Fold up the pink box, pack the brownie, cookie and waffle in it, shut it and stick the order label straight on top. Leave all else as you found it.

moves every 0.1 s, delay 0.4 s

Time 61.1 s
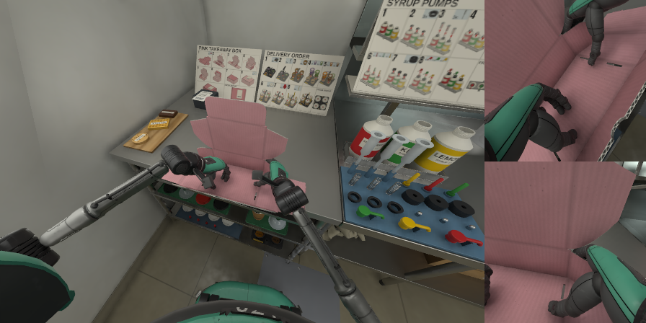C547 R517621343457580543541475588069t517506625i521590625m504590625r488590622l472591608e567606228 L477623336500600500432500426035t514478624i524427626m506428626r491460566l479460559e399581264 E507542

Rt494497500 Lm500502500
Ri500495501 Lt501498500i500501500
R496514502t493497500
R496516502i500495500e500500500
Rt492496500i500494500 Li500501500m500501499
hold
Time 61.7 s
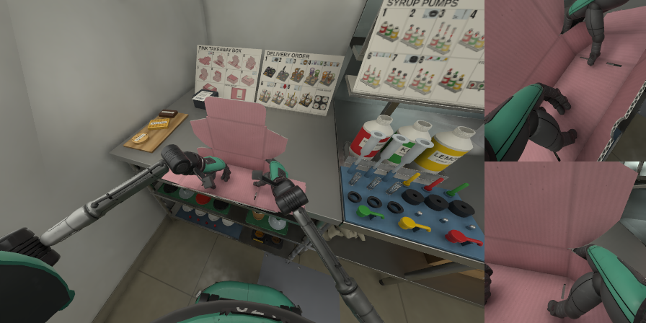C547 R517621344457580543541475588070t518505624i521591626m504590625r488590622l472591608e568606229 L477623336500600500432500426035t514477624i524427625m507428626r491460566l479460559e399581264 E507542

Rt491496499
Rt491495499 Lt502499500m500499500
Rt490495499i501497501 Li500502500m500499501
Rt490495499
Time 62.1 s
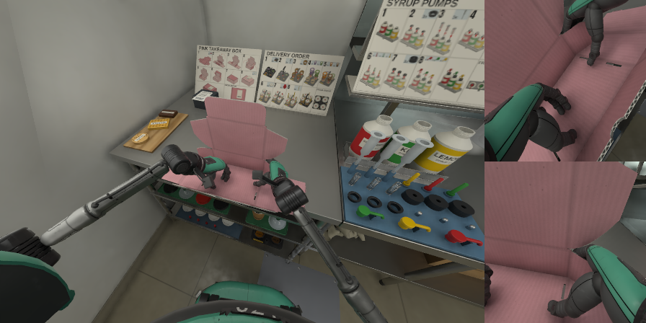C547 R517621344457580542541476588068t517506625i521588625m504590625r488590622l472591608e570605230 L477623336500600500432500426034t514477624i524427625m507429625r491460566l479460559e399581264 E507542

Rt490494499i501498501l500501500
R497517503t489492499i500499500m500502500r500501500l500502499 Lt502499500m500499500
Lt503499501i499502500
R497517503t488492498i500499500m500501500
Rt488491498 Lt503500501
Li500503500
R497517503t487491498i501499500
Rt487490497
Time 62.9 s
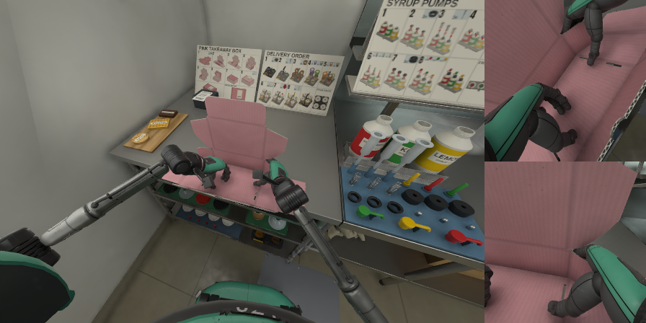C547 R517621344456579542541476588070t517505625i521589626m504591625r488591622l473591609e570605230 L477623336500600500432500426034t514478624i524427625m507428625r491460566l479460559e399581264 E507542

Ri501500500 Lt503501500
Rt487489497i500501500m500501500r500501500
R498517503t486485497i500506501m500505500r500506500l499507497
R498517504t486484497 Lt504500501
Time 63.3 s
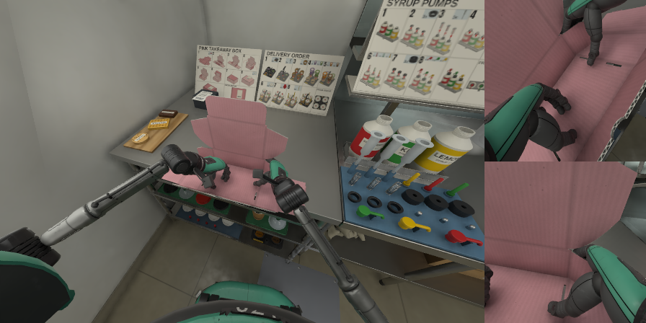C547 R517621344456580542541477588072t517504625i521590625m504591625r488591622l473590609e570605230 L477623336500600500432500426034t514477624i524428626m507428625r491460566l479460559e399581264 E507542

R498517504t486484496i501504500 L499514501
R498517504t486484495 Li500501499
Rt487485495i501502500
Rt496498500i500499501m500499500r500495500l499500500 Lt504501501
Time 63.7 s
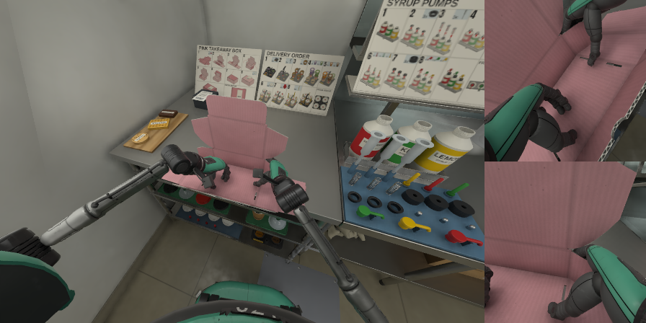C547 R517621344456579542541477588076t516503624i521594625m504593625r487593622l473591608e570605230 L477623336500600500432500426035t514478624i524429626m507428625r491460566l479460559e399581264 E507542

Rt498506501i500495501m500497500 Li500499501
Rt499510501i500492501 Li500498501
Rt498514500i500491501m500496500
Rt498511500i500495501m500498500l500502499
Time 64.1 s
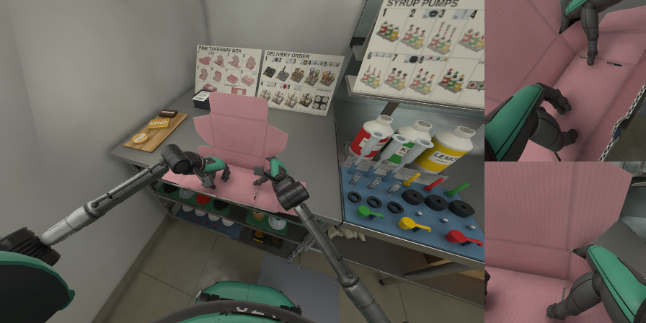C547 R517621346456580541541477588084t516499625i521599625m504596625r487597622l473594607e570605232 L477623336500600500432500426033t515477624i524430625m507428625r491460566l479460559e399581264 E507542

Rt496505500i500498500r500499500l500501500 Lt503503501
Rt495499500i500501500m500501500
Rt494496500 L501512501t503505500i500497500m500499500
Rt494495499i500502500 L501504505500498500500t503512500i500490500m500493500
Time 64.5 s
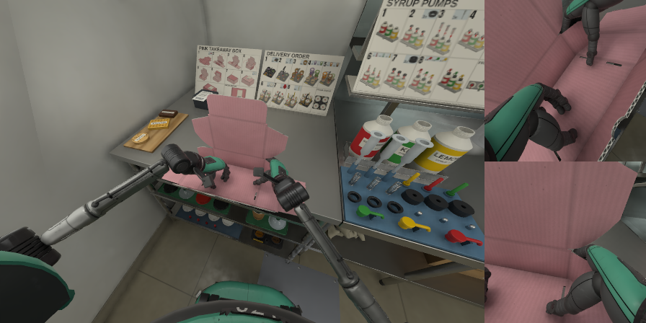C547 R517621345456580541540477589075t519504626i521594626m504593625r488592622l472591608e570605232 L477623336500600500432499426033t515477624i524429625m507428625r491460566l479460559e399581265 E507542

Rt494494499m500501500 L499492511500497499500t503520500i500483500m500487500
Rt494494499i501501500 L485481518502492498500t501518499i500482499m500487500
Rm500501500 L468476521503487498500t498505500i500493500m500494500
Rt493495500m500501500 L458479522504485498500t497497500i500501500
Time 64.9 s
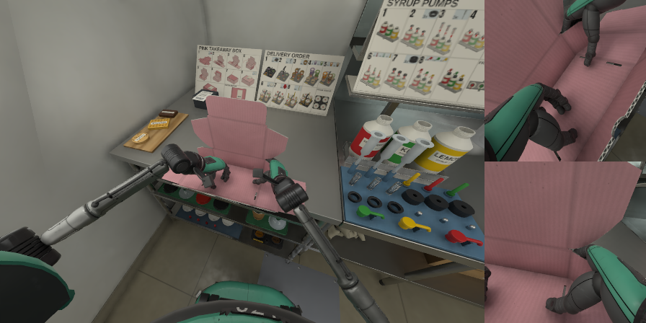C547 R517622345456580542541476588071t522507626i520595626m504592625r488591622l472592608e570605231 L477623336500600500432499426033t515477624i524429625m507428625r491460566l479460559e399581265 E507542

L455484524504486498500i500504500m500501500
L453491526504487498500i500503500
Rt493494499 L453497527505488497500
L456504528505491495500
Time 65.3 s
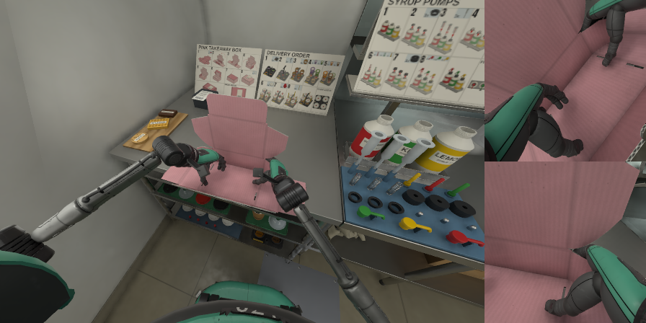C547 R517622345456580541541476588076t522505625i521597626m504593625r488591622l472592608e570605230 L470616341501600502441502419068t518496624i524411625m507415625r491460566l479460559e396578264 E507542

Ri499500500 L462511530505494492500
L481515534504496492500
L502517536503496493500
Ri501499500 L519514524502498495500
